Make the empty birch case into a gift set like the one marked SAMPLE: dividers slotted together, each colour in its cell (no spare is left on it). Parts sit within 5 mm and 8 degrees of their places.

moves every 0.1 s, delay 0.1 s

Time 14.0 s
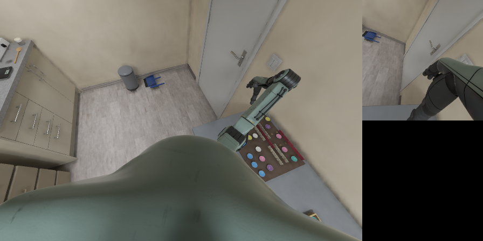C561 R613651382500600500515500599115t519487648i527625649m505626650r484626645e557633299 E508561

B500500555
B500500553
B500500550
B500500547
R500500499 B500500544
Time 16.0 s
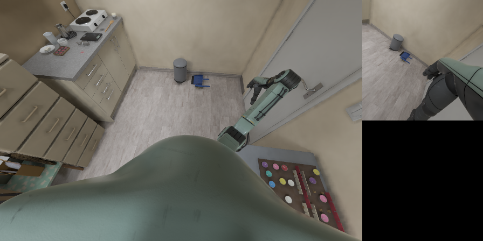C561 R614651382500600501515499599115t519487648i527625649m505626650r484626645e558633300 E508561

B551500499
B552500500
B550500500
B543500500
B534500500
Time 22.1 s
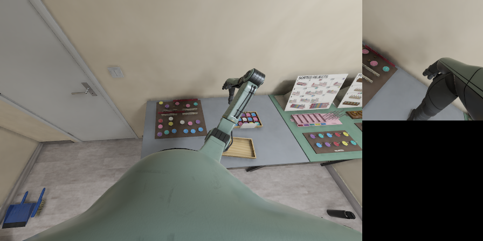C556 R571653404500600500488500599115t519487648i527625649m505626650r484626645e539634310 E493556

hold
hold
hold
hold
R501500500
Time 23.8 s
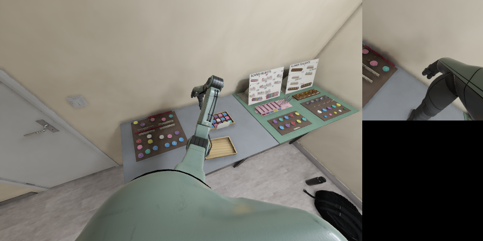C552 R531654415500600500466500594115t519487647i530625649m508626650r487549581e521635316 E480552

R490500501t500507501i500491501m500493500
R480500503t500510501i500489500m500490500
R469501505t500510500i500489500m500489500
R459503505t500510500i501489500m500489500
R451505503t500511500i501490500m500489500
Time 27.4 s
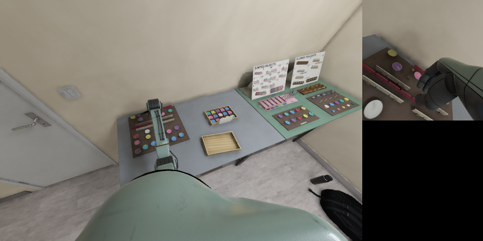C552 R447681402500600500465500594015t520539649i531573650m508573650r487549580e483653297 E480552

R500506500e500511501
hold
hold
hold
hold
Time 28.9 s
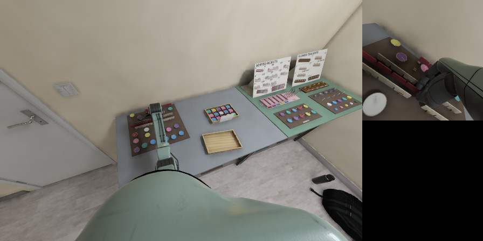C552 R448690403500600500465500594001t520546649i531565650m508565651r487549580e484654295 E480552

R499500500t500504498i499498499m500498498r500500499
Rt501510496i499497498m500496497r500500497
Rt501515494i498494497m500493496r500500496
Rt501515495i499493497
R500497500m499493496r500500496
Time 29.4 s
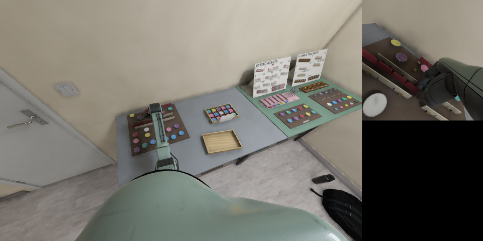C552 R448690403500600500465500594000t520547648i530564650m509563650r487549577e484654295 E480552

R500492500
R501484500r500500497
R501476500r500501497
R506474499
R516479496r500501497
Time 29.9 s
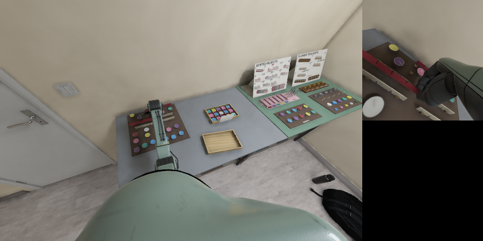C552 R448681402500600500465500594000t520548648i531564650m508563650r487549572e483653297 E480552

R529486492500501501500
R542491489500502501500r500501497
R549494487500502500500
R552497486
R553500486500501500500r499501499
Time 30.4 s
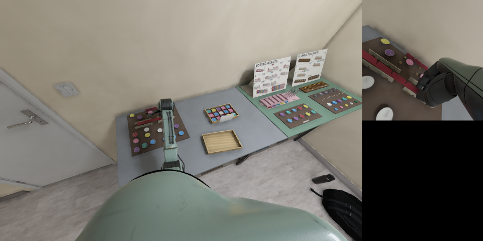C552 R468675397499600501468498595000t520548648i531564650m508563650r487551568e490656293 E480552

R553501486500502500500
R553501486500502500500
R553500486500502500500
R553501486500502500500
R553501487500502500500
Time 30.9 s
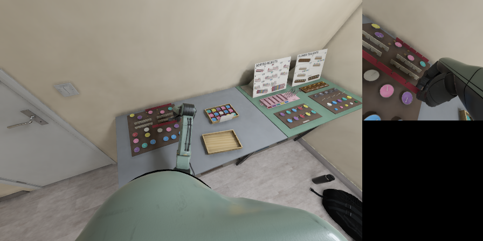C552 R498675389498600503471497596000t520548648i531564650m508563650r486552567e501659286 E480552

R553501486500502499500
R552500486500502499500
R552500486500502500500
R553500486500502500500
R553500486500502500500
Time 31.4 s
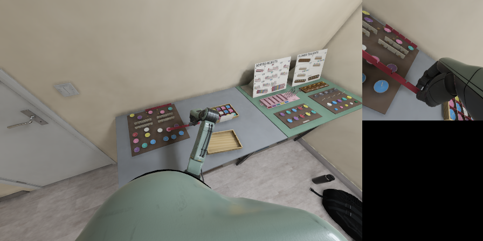C552 R527675381498600504474496597000t520548648i531564650m508563650r486552567e511660282 E480552

R552500487500502500500
R552501486500502499500
R552501486500502499500
R552500486500502500500
R552501486500502500500
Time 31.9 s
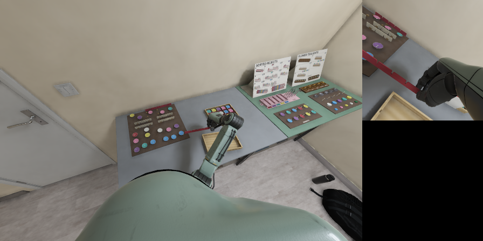C552 R557676373498600505478495597000t520548648i531564650m508563650r486552567e522658280 E480552

R552502486501502499500
R550504486501502499500
R545506488500502500500
R538509490
R527511493500501499500
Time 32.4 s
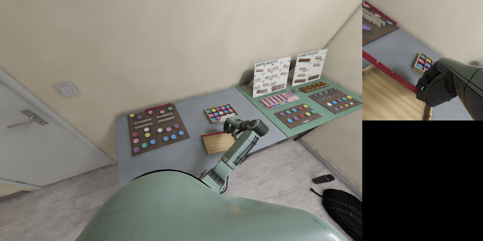C552 R584678366498600506481494598000t520548648i531564650m508563650r486552567e535654280 E480552

R515510496
R505508498
Rt502514495i498493497m500494497
hold
hold
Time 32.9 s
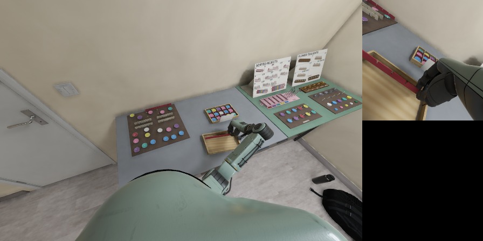C552 R590682364499600506481494598000t520548648i531564650m508564650r486552567e539652280 E480552

R500501499501501500500
R499502497
R499504497502500501500
R499505498
R500505499
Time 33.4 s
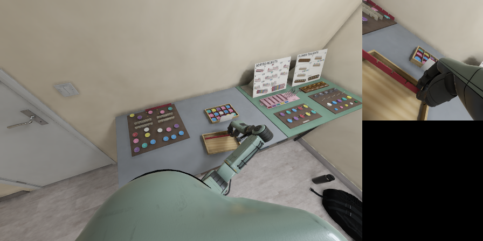C552 R589683364498600508482492598000t520548648i531564650m509564650r486552567e538653278 E480552

R500505500
R500506501
R499506500
R499505500
R500505500
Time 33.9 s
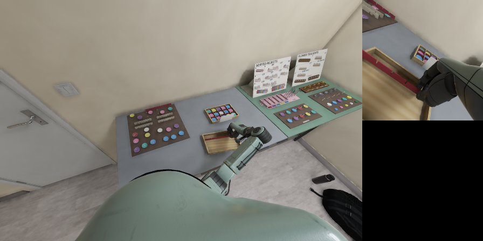C552 R589687364498600508482492598000t520548648i531564650m509564650r486552567e537654278 E480552

R500505500
R500506500
R500506500
R500505500
R500504500
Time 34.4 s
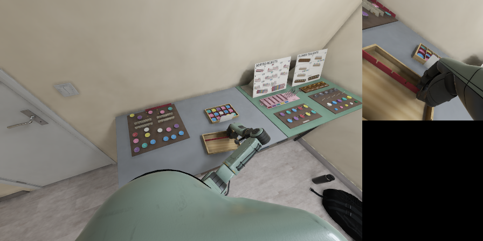C552 R589690364498600508482492598000t520548648i531564650m509564650r486552567e536654277 E480552

R499503500
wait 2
R500500500
Rt502510497i499495498m499495498
Rt500503499i500499499m500499499
Rt500499500i500501500m500501500
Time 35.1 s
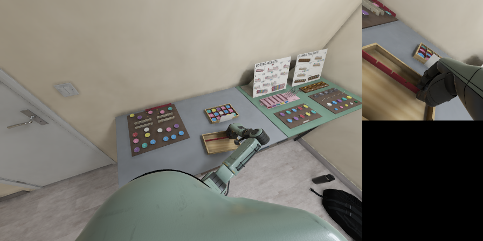C552 R589691364498600508482492598000t520547648i531565650m509564650r486552567e536654277 E480552

hold
Rt500499500i500501500m500501500
Rt500499500i500501500
Rt500497500i500503500m500504500
Rt500493500i500506500m500507500r500498504
R500499500t500494500r501497507
Rt500497500r501497508
Rm499501500r500499507
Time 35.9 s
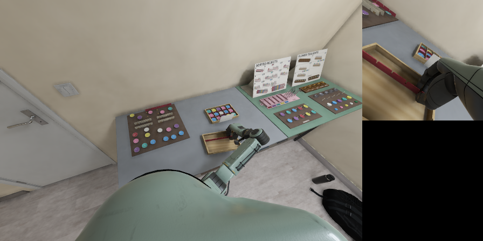C552 R589691364498600508482492598011t520540648i531571650m509571650r486549571e536654277 E480552

Rr500500505
R500499500
R500494500r500500502
R499488500
R497480501
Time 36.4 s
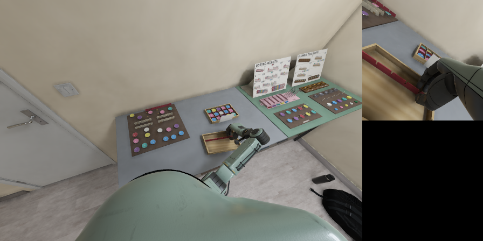C552 R589689364498600508482492598013t520540648i531572650m508573650r487548579e536654277 E480552

R492476504501499500500
R479478511502498501500
R466483518502499501500
R457489522503499501500
R453494525504498501500
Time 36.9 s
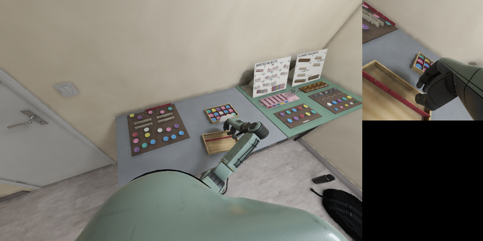C552 R580678369497599511481489598013t520540648i531572650m508573650r486548579e534655279 E480552

R452497525504498501500
R452499525504498502500
R452500525504498502500
R452500525504498501500
R452500525505498501500
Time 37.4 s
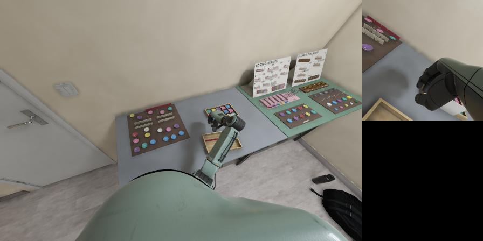C552 R554677383495598517478482596013t520540648i531572650m508573650r486548579e522658280 E480552

R452500525505499502500
R452500525504499502500
R452500526504498501500
R452501526505498501500
R451500525505498501500
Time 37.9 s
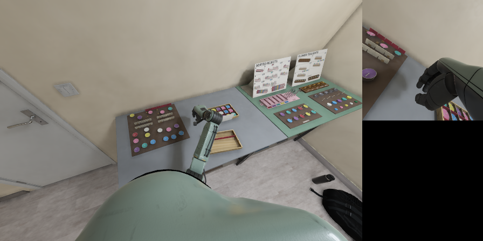C552 R527677397492597524475475594013t520540648i531572650m508573650r486548579e513659283 E480552

R452500525504498501500
R452500525504499501500
R452500525505499501500
R452500526505498501500
R452500526504498502500
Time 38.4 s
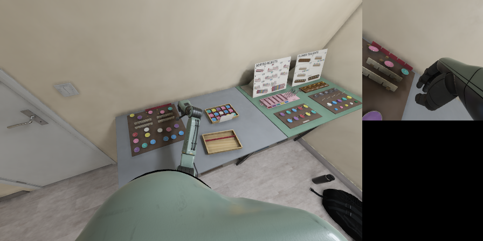C552 R500677412490595531473468591013t520540648i531572650m508573650r486548579e504658288 E480552

R453500525504498502500
R453501525505498501500
R452501526505499501500
R453503525505499501500
R455505524504498501500
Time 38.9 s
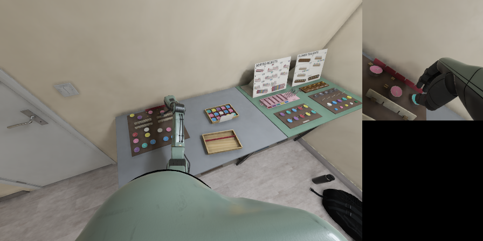C552 R473677426487592537471461587013t520540648i531572650m508573650r486548579e495654296 E480552

R462507520504499501500
R471509516503499501500
R483510510502499501500
R492508505502500500500
R498506501
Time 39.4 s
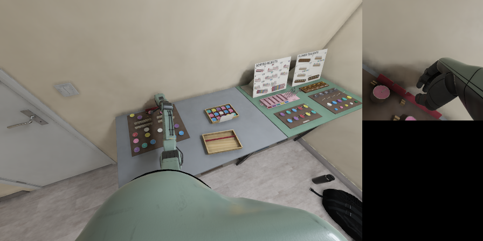C552 R454681436484590541469456584013t520540648i531572650m508573650r486548579e489649304 E480552

hold
hold
R501504502
R501509504500500501500
R501513505
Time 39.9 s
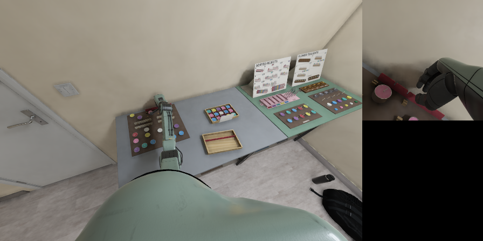C552 R453683437485589542469455584013t520540648i531572650m508573650r486548579e488649304 E480552

R501515504501500500500t500501500i499499500m500498500
R500513502t500504500i499496500m500495500
R500509501
R500504500t499504500i500496500m500495500
R500502500t499503500i500496500m500495500
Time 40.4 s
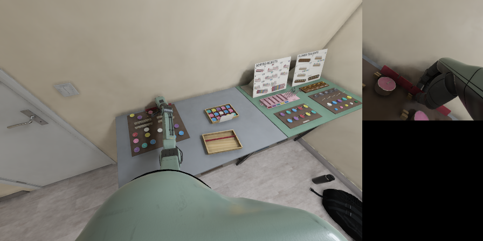C552 R453690439484589543469454584005t520544648i530568650m508568650r486548579e488647306 E480552

Rt499503500i500496500m500495500
R500501500t500503500i500495500m500496500
Rt500501500i500499500m500499499
Rt501507498i499497499m500497498r500500498
Rt501512495i499495497m500494496r500500496
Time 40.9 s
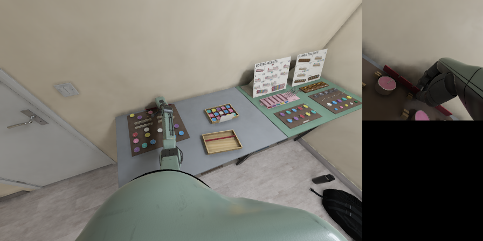C552 R453690439484589543469454584000t520546649i531565650m508564650r486548579e488647306 E480552

R500496500t501514495i499494497
R500490500t501514495i499493497m499492496r500500496
R500480500r500500497
R501473499r500500497
R507474495499500500500m499493497r500501497
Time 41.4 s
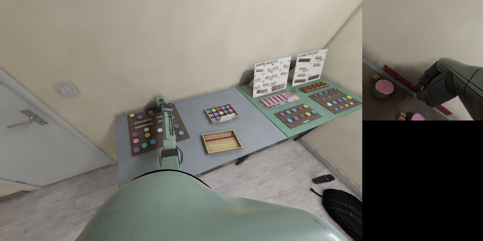C552 R453686439484589543469454584000t520548648i531564649m508563649r486548574e488648305 E480552

R515481490498500500500
R525487482497500500500r500501497
R534492475497501499500
R540495472496501499500r500501497
R542497470496501499500
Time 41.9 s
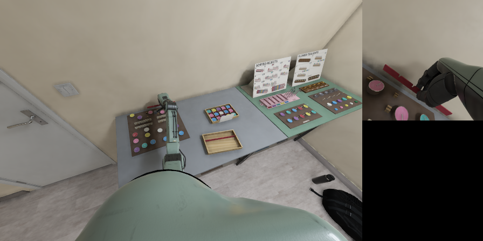C552 R464676431485590540470457585000t520548648i531564649m508563650r486550570e493652299 E480552

R542498470496501499500
R543500470495501499500r500502499
R543500470495501499500
R543501470495501499500
R542501470495501499500
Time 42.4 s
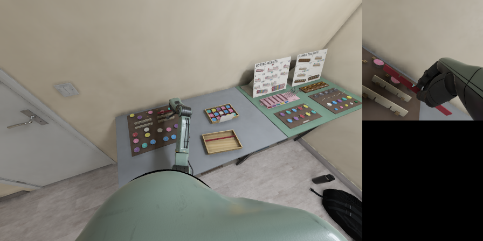C552 R490675412488594533471465589000t520548648i531564649m508563650r486552567e502659285 E480552

R543501470496501499500
R543501470496501499500
R543500470495501499500
R543500470495501498500
R542500470495501498500
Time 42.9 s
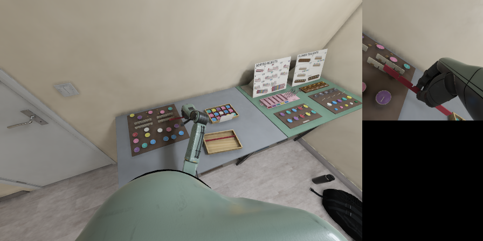C552 R514675395490596527473472592000t520548648i531564649m508563650r486552567e508662277 E480552

R542501470495501499500
R543501470495501499500
R543500470495501499500
R543500470496501499500
R543500470496501499500
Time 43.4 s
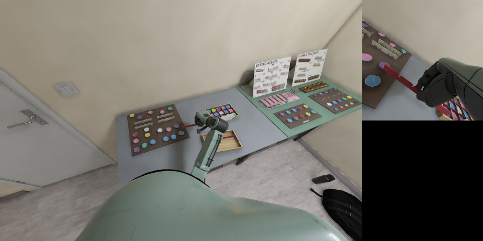C552 R535675379492598520474479594000t520548648i531564649m508563650r486552567e513663273 E480552

R543500470495501499500
R543501470495501498500
R543502470495501498500
R542504471495501499500
R540506472496501499500
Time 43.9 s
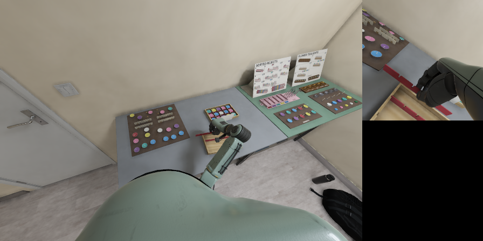C552 R558676362495599513476486596000t520548648i531564649m508563650r486552567e521662270 E480552

R534508477496501499500
R526510482
R516511489498501499500
R508510495498500499500
R503506498
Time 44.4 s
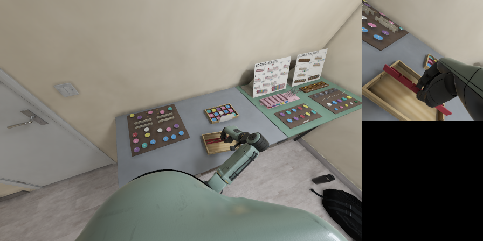C552 R574681350495600508477491597000t520548648i531564649m508563650r486552567e527661269 E480552

hold
hold
hold
R499501500500501499500
R498503499501502498500
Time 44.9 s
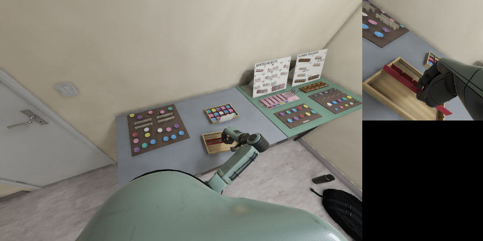C552 R575682350496600507477492597000t520548648i531564649m508563650r486552567e527660269 E480552

R498505498502502498500
R499505498
R500505499
R500506501
R500506501
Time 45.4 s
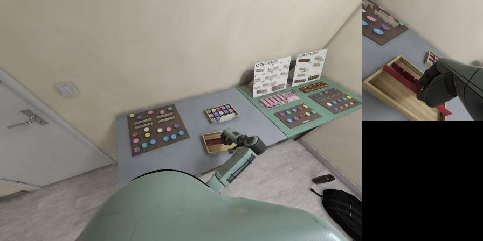C552 R575685349498600509479491597000t520548648i531564649m508563650r486552567e524662266 E480552

R499506500
R499505499
R500505500
R500506500
R500506500
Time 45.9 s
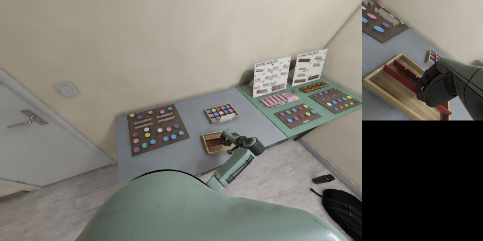C552 R575688349498600509479491597000t520548648i531564649m508563650r486552567e524662266 E480552

R500506500
R500505500
R500505500
hold
hold
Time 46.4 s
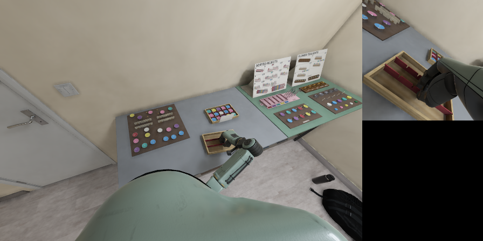C552 R575691349498600509479491597000t520548648i531564649m508563650r486552567e523663265 E480552

Rt502510497i498495499m500495498
Rt500503499i499498499m500498499
Rt500499500i500501500m500501500
R500501500
Rt500499500i501501500m500501500
Ri500501500m500501500
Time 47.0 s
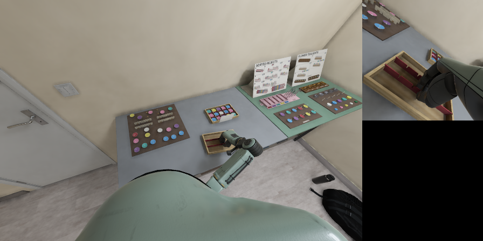C552 R575691349498600509479491597000t519546648i531565650m508565650r486552567e523663265 E480552

R500500500t500497500i500503500m500503500
Rt500493500i500506500m500508500r500498503
Ri500506500r500497507
Rt500496500r500497508
Rr500498508
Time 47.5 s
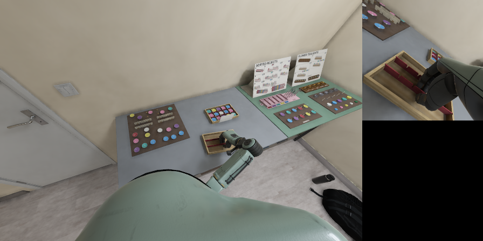C552 R575691349498600509479491597013t519539648i531571650m508572650r486550572e523663265 E480552

Ri500501500r500499506
R500498500
R500493500
R499488500
R497480501
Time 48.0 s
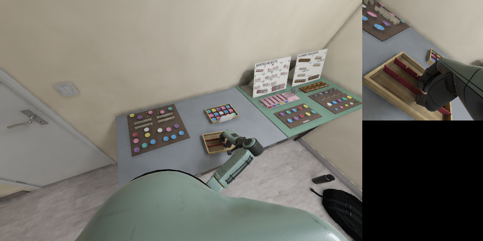C552 R575689349499600509479491597015t519539648i531573650m508573650r486548579e523662265 E480552

R492475504
R480477511499499500500
R467483518499498500500
R457489523499498500500
R453494525499498500500
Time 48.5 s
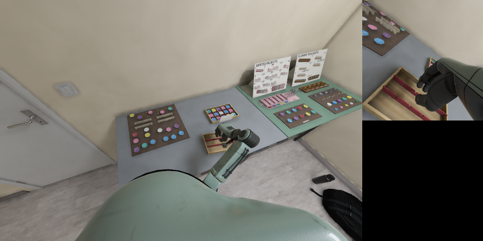C552 R564678355499600508477492597015t519539648i531573650m508573650r486548579e522662269 E480552

R452497526499498500500
R452498525499498500500
R452499525
R452500526500498501500
R451500526499498501500
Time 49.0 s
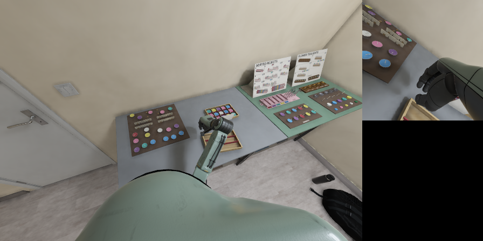C552 R537677370499600505474495597015t519539648i531573650m508573650r486548579e514663273 E480552

R451499526499498500500
R452500526
R452500525500498500500
R452499525500498500500
R452500526499498500500
